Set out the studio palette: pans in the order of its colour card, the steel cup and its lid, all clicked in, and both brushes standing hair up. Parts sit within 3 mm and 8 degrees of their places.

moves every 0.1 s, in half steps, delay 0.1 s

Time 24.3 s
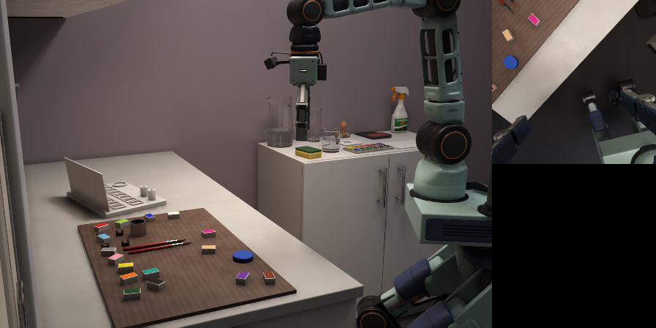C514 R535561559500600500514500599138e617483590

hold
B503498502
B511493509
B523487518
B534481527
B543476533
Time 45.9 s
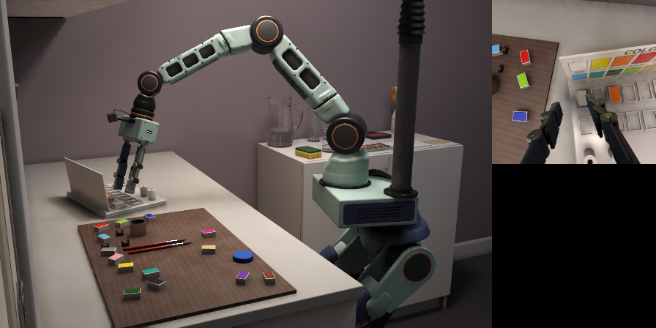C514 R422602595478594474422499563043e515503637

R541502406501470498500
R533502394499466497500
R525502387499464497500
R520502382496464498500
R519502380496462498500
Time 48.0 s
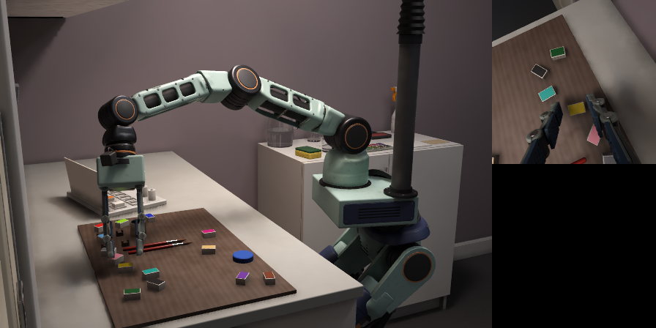C514 R440607503509591459403500477043e496536593

R500526500
R498530499
R498522499
R500512500
hold
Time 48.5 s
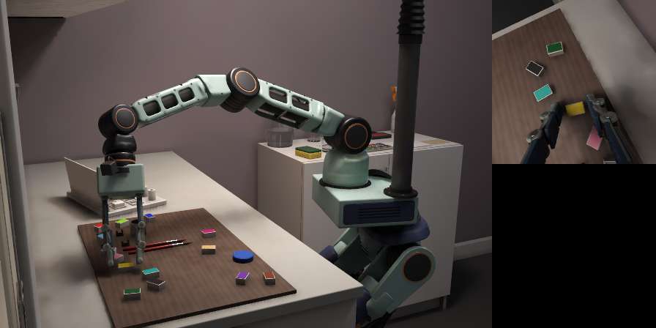C514 R440612503509591459403499477043e496538593

hold
hold
R500500500500500500476
hold
hold
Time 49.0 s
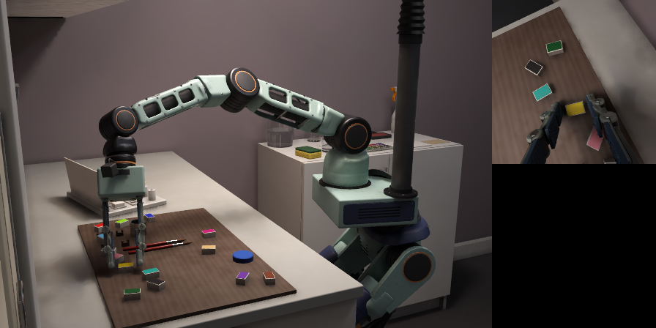C514 R440613503509591459403499477039e496538593

hold
hold
hold
R500496500
R500478500
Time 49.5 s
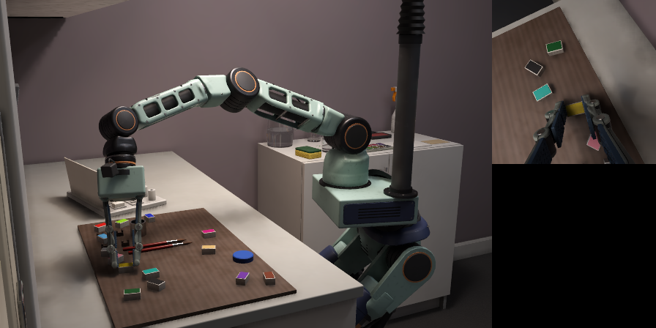C514 R440613503509591459403499477029e496538593

R498458504503504499500
R498450519506514496500
R495456537509524493500
R491466561513536490500e510458533
R489478580516544489500
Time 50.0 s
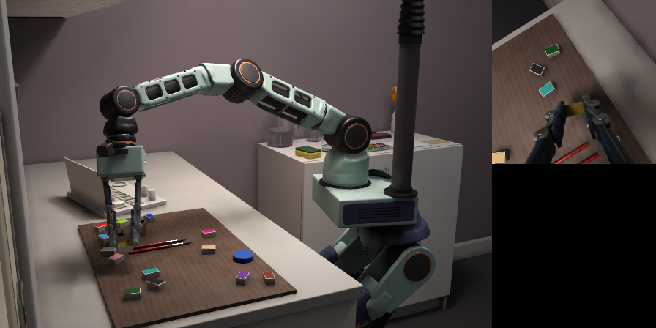C514 R439601511506593464400505495029e498530596

R488488588517550490500
R487492590519556491500
R487496586519558491500
R489498580517558492500
R491500577515558496500
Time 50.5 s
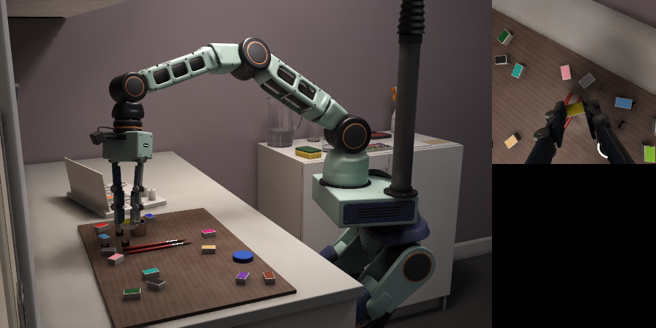C514 R436599532499597476410509542029e503519603

R489498576514556497500
R490498574513556499500
R490498574513558499500
R490498574514560502500
R489498571511560505500
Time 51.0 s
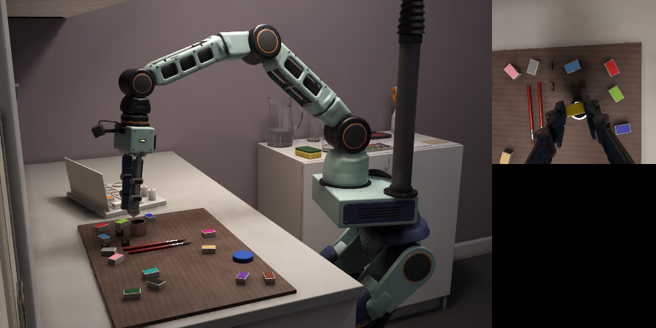C514 R432599555490599493450501587029e511509606

R489498570510558507500
R490498574509558508500
R489500576509560510500
R490500574506558511500
R487500575505558513500
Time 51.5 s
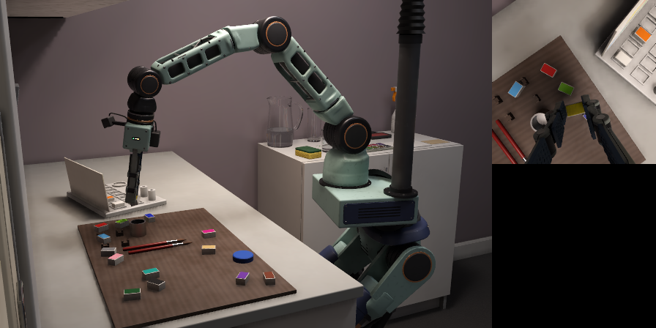C514 R430599573482598507499493600029e516504606

R482498577507558514500
R475498577506558516500
R468498578503556519500
R460500572503552519500
R450504559503546519500
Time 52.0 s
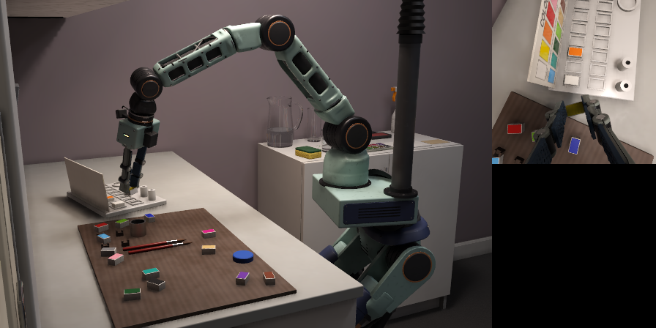C514 R423598594475594521551494586029e519503604

R444516550503542519500
R447528542501536518500
R460534533501526513500
R474530519499512506500e480522502
R487518510e489512506
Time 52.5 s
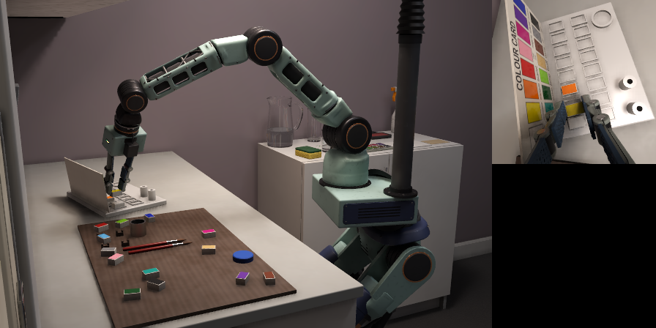C514 R410604605471590531576502565029e511511601

Re497502503
hold
hold
R499508497
R498518495
